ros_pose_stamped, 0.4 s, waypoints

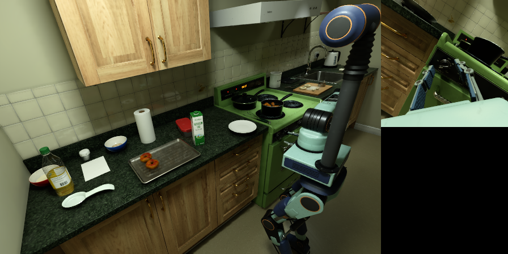R 248 -293 833, 100 5 -1, 4 -69 72, 62. Base. Camera -213 993 1626, 69 -55 -46, -66 -74 -10
pose: {position: {x: 0.2483, y: -0.2927, z: 0.8328}, orientation: {x: 0.647, y: 0.295, z: 0.653, w: 0.262}}
gripper: {position: 0.0616}
base: {forward: 0.0000, left: 0.0000, turn_left: 0.000}

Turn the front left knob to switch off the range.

pose: {position: {x: 0.2527, y: -0.2948, z: 0.8100}, orientation: {x: 0.692, y: 0.153, z: 0.665, w: 0.233}}
base: {forward: -0.0001, left: -0.0002, turn_left: 0.000}
